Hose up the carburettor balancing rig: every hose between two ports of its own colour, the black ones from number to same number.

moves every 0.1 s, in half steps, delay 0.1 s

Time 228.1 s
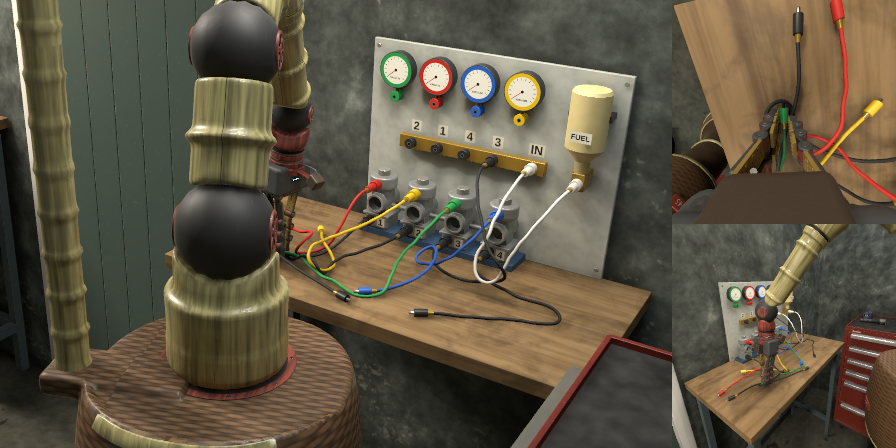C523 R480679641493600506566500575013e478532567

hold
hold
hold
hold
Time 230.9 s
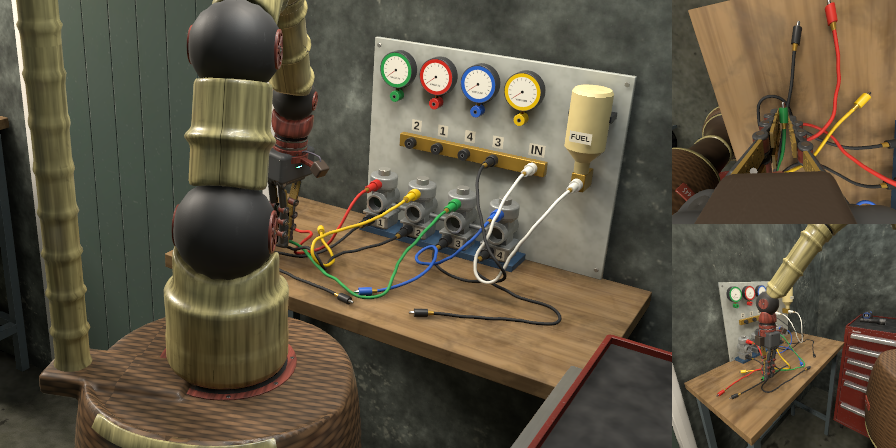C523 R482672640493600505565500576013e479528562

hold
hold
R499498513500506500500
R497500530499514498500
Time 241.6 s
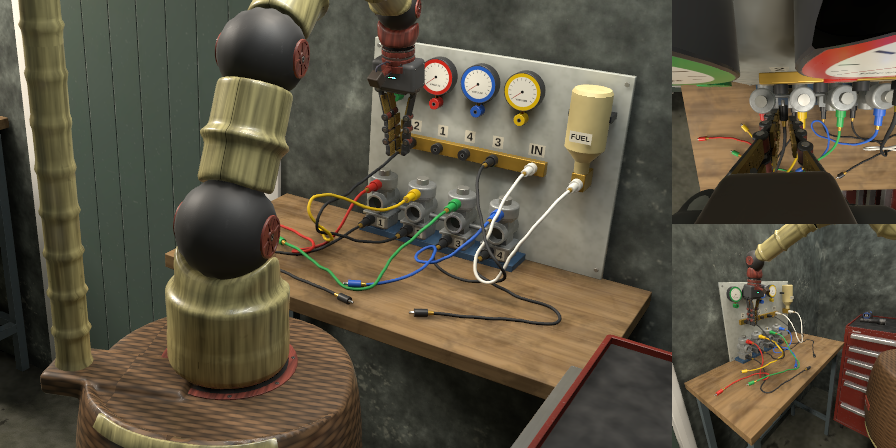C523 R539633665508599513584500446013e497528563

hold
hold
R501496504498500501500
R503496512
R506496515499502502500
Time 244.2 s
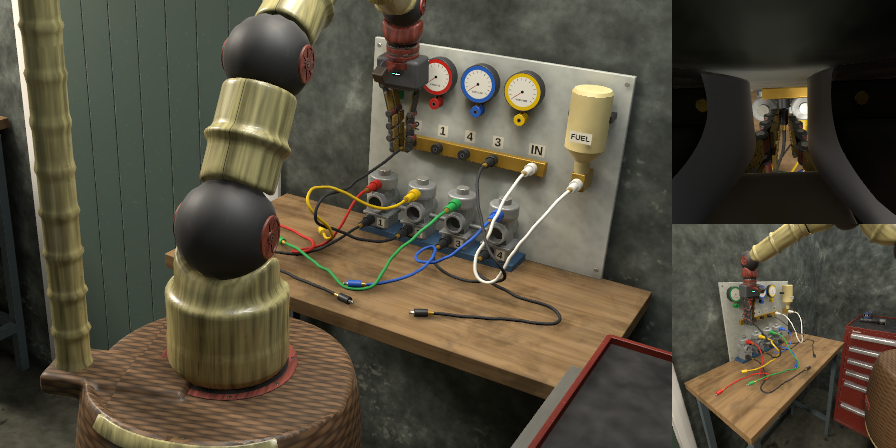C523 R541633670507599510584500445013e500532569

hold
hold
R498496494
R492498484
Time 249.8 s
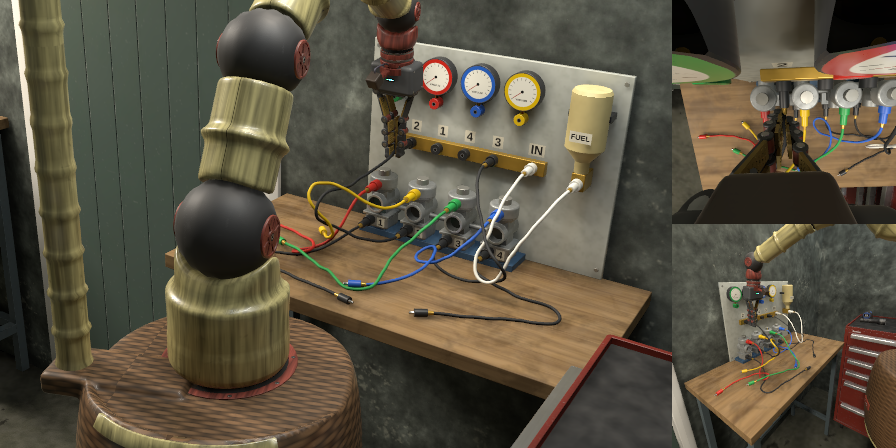C523 R537635665506599511584501446004e498529564

R498492494500500500500
hold
hold
R498494494
hold
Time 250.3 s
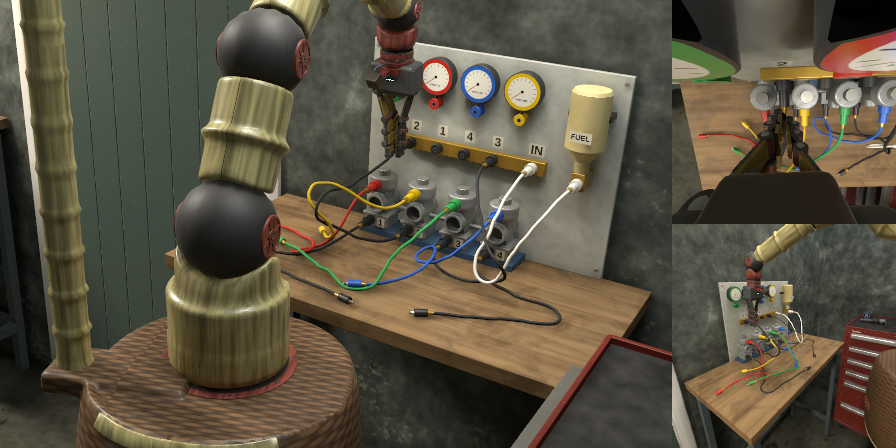C523 R537635664506599511584501446004e497528564

hold
R499496496
hold
hold
hold
R499496496500500500519
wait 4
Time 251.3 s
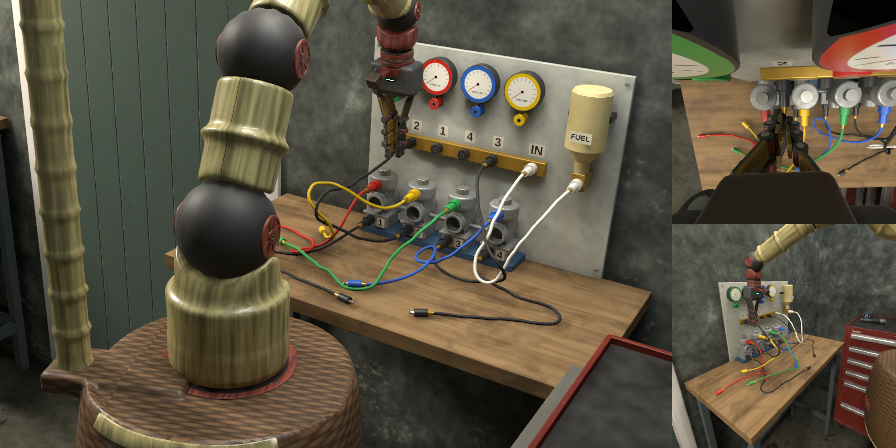C523 R537635664506599511584501446004e497528564

hold
hold
hold
R497490495
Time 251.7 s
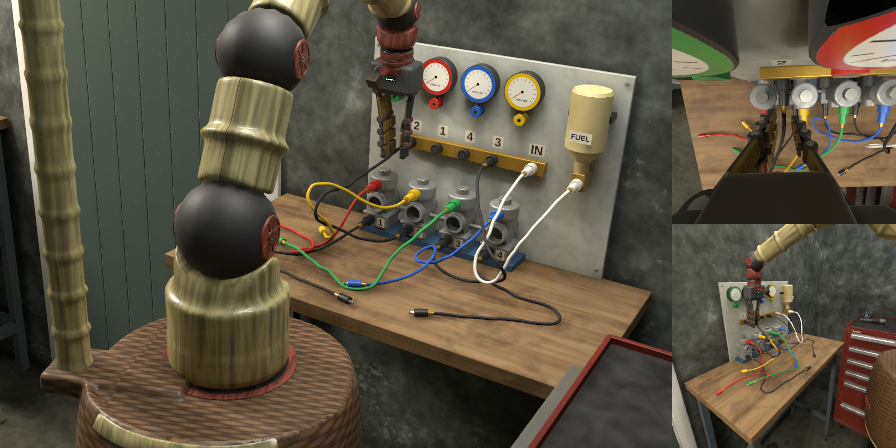C523 R537634664506599511584501446023e497528564

R488466485
R470446479498498501500
R443440480498488501500
R415460483498476501505
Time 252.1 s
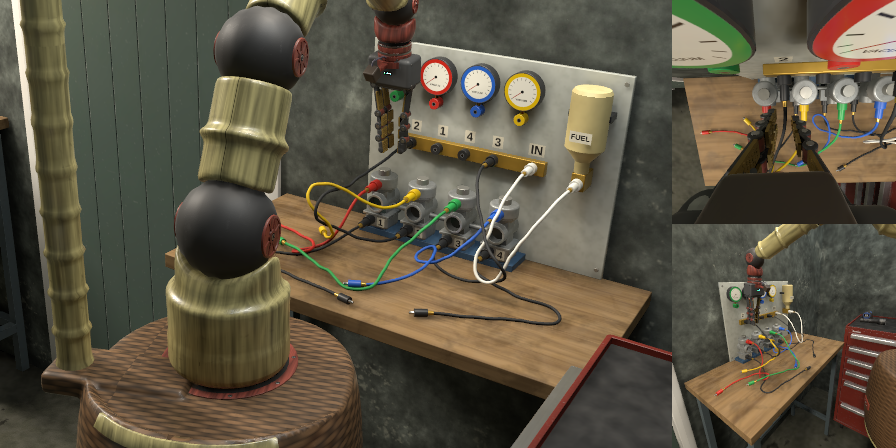C523 R535629662506599511584501446023e496525561

R392488489498462501500
R379514488496450501500
R375534489494442502500
R379548486494436502500
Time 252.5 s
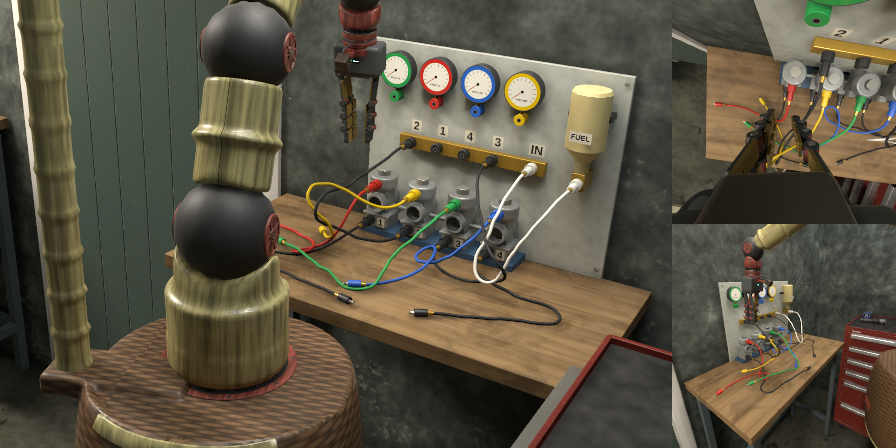C523 R518625660504599511593500463025e487520557

R385562480494432502500
R399572477495434503500
R420590469494436502500
R448604466496442501500
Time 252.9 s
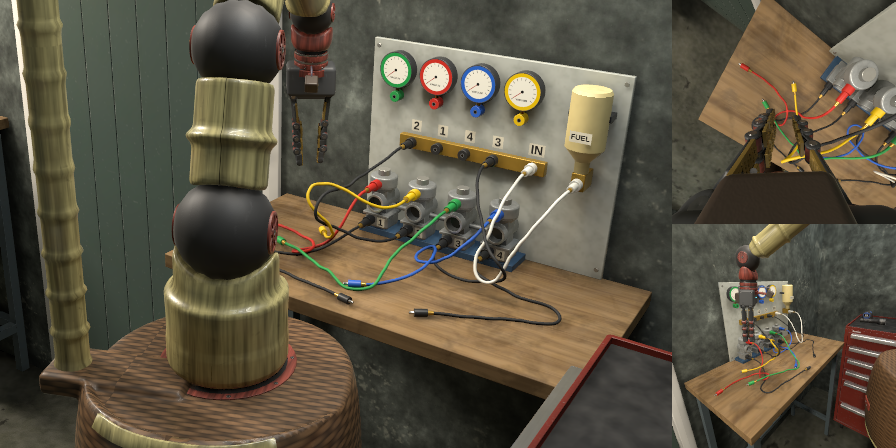C523 R491638657500600507599499513028e479521559

R475610467498452501500
R493598473499464502500
R499580482498476501500
R499560490500488500500
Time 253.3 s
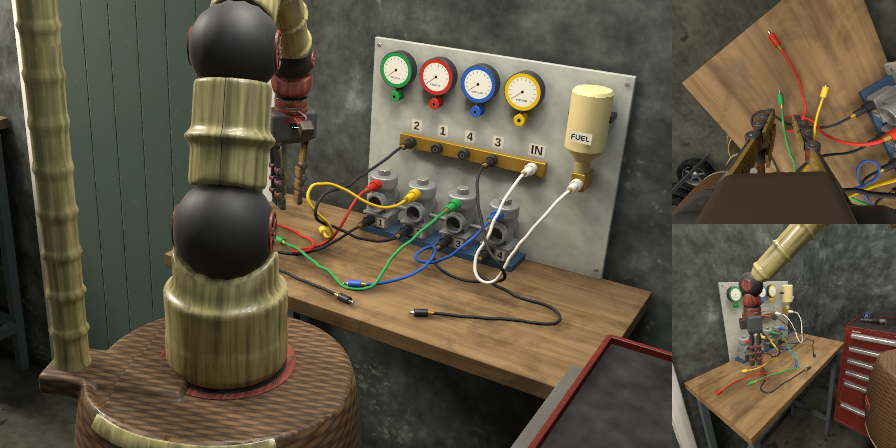C523 R484659652498600504589500546028e477528564

R496538499
R496524501
R499510502
R501504502
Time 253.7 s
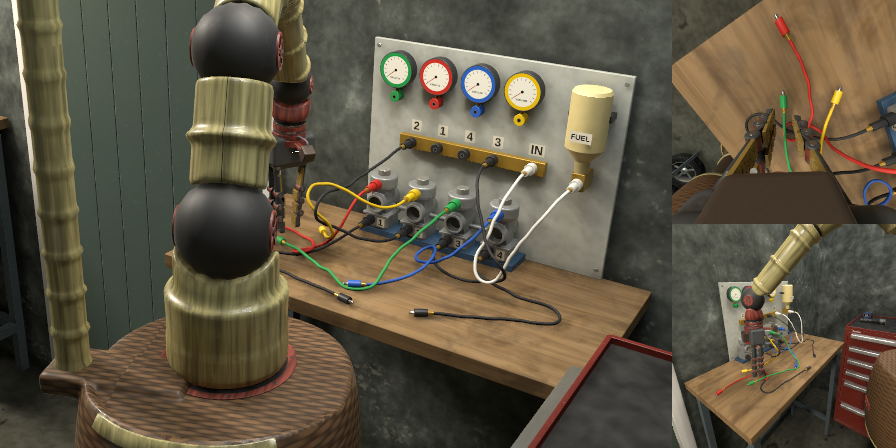C523 R483669651498600503586500551028e477532568

hold
hold
hold
R497520505493500498500
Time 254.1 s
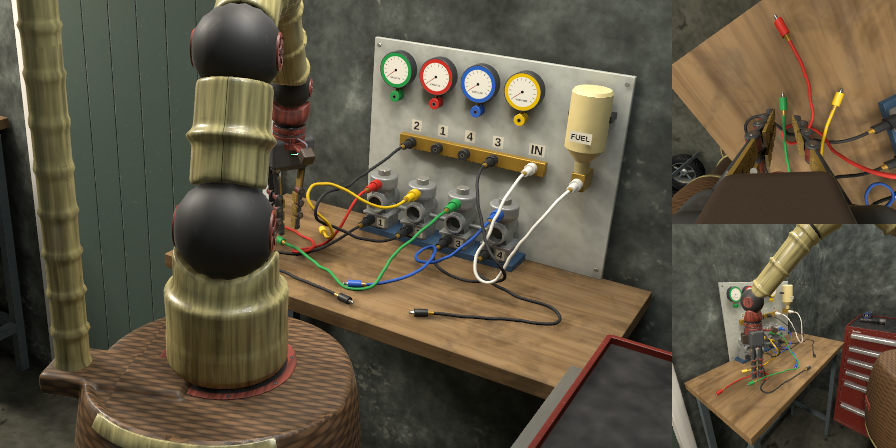C523 R483670652498600503586500551028e477533569

R494544510488500495500
R494554510490500494500
R499538504
R501516498
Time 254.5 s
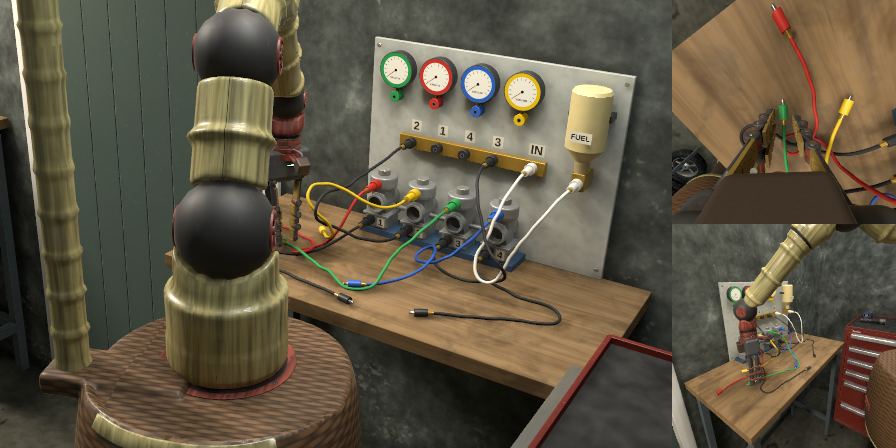C523 R482679654501600497586501550028e476539575

hold
hold
R501498498500500500472
hold
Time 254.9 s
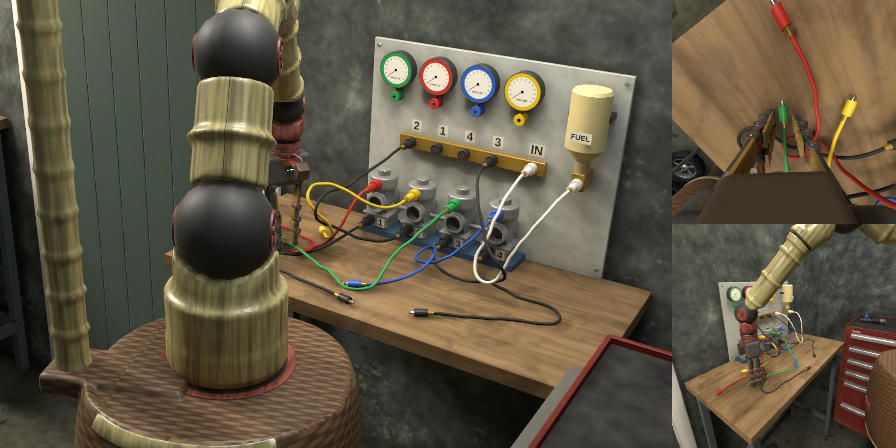C523 R482680653501600498586500550028e476540576

hold
hold
hold
hold
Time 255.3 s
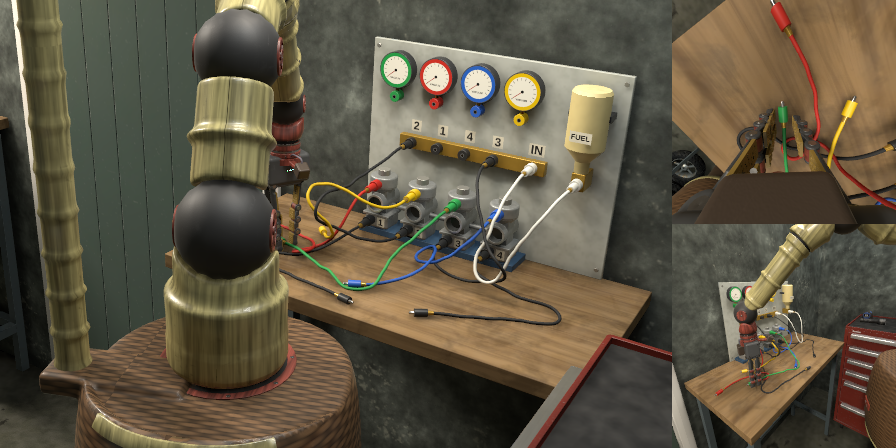C523 R482680653501600498586500550024e476541576

hold
hold
hold
hold
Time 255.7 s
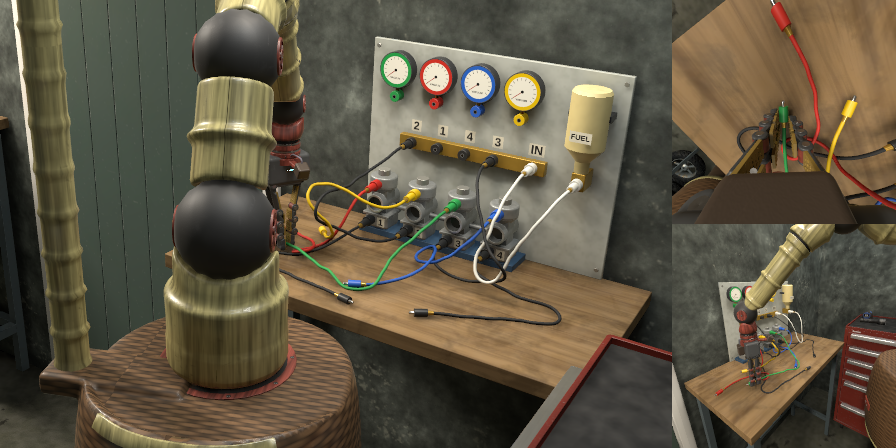C523 R482680653501600498586500550014e476540576

hold
hold
hold
hold
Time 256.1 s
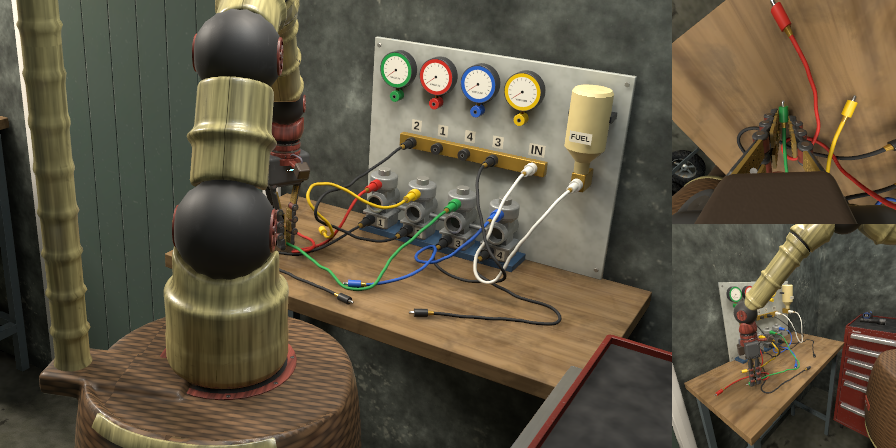C523 R482680653501600498586500550013e476540576

R500474492
R495454481
R485440448502506501500
R476446413501512502500
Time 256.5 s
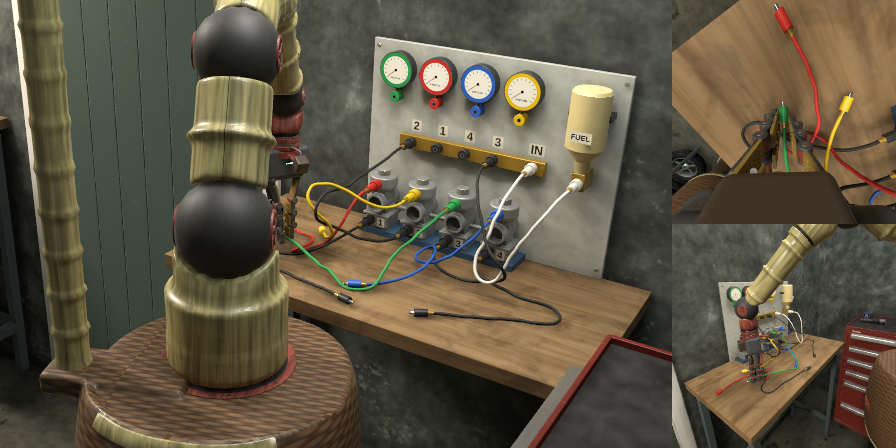C523 R482676652501600498586500550013e476537574

R471450388500518500500
R473450379500522500500
R489442379501524502500
R508426388501526502500
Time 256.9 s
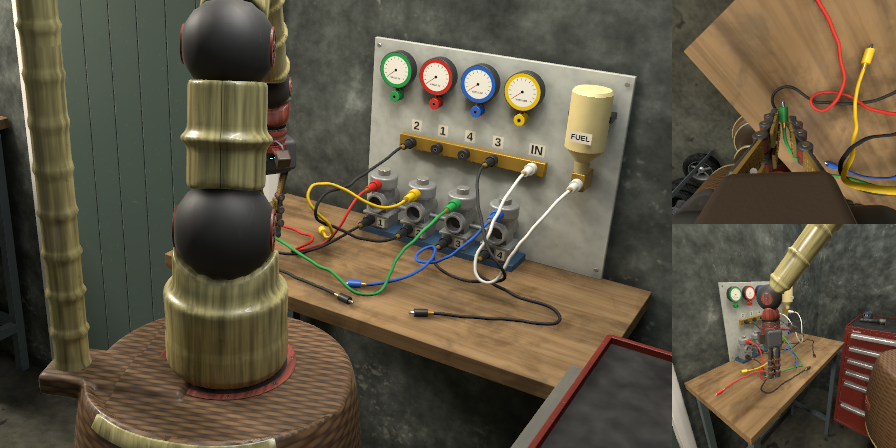C523 R475665630501600500592499539013e473524557

R531410403499530502500
R548400422499532502500
R559390448501534502500
R563382471500534500500
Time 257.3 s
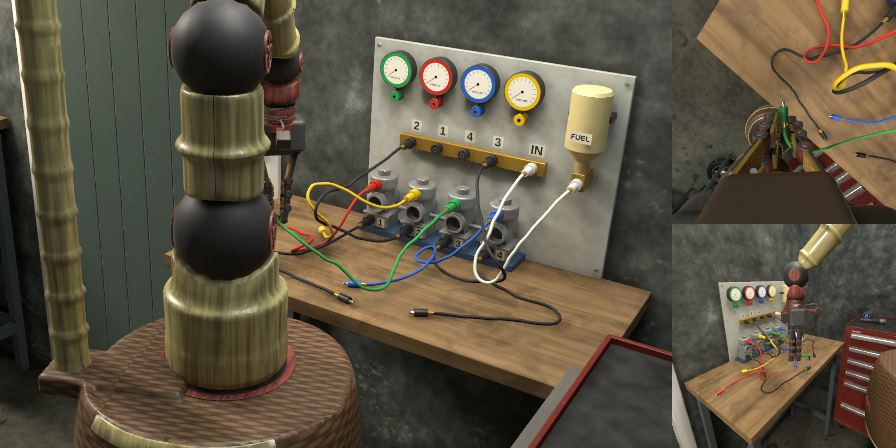C523 R481648611499600502598501519013e474511534

R562378500499536498500
R558378526501536498500
R553382552502536499500
R549386570502536499500
